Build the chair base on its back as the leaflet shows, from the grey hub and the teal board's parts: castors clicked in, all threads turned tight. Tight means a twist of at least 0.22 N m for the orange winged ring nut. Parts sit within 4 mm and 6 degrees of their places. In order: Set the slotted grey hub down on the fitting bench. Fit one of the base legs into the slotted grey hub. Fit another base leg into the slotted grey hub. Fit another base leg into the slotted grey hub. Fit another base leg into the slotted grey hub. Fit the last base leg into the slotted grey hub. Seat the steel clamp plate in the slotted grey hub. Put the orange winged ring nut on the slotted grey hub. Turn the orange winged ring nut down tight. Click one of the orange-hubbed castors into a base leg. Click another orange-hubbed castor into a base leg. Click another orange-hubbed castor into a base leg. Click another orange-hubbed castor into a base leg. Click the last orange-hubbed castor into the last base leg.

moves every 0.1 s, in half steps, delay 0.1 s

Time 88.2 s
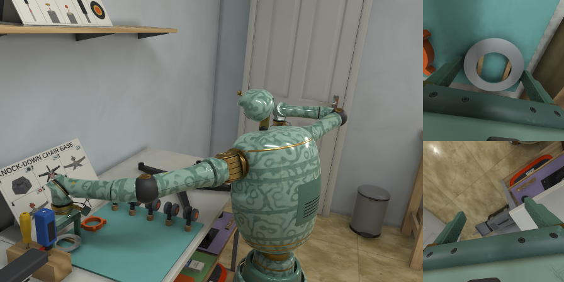C519 R599662704500600500431500427110e667605678 L385694511500600500465500406110e457633504

L500498498500500500460
L500500500500500500460
L502500500500500500460
L502500500500500500490
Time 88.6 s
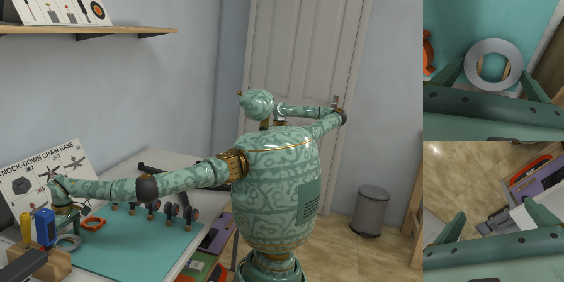C519 R599662704500600500431500427110e667605678 L385694511500600500465500406104e457633504

L500492500500500500490
L500472500500500500490
L505452507
L519438528
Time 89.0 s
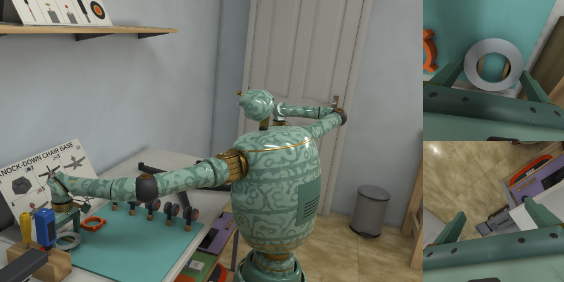C519 R599662704500600500431500427110e667605678 L385691511500600500465500406104e457632504

L535436552
L549438575500500500500
L556440588
L561442595
